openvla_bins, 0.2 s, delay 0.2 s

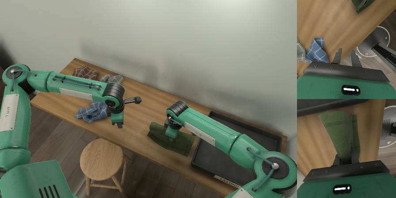R 115 175 963, 0 60 80, -43 73 -54, 25. L -130 107 939, 1 60 80, 7 80 -59, 30. Base. Camera 927, 0 -60 -80

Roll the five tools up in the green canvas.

126 119 123 128 119 117 34 128 128 128 128 128 128 71 128 128 128
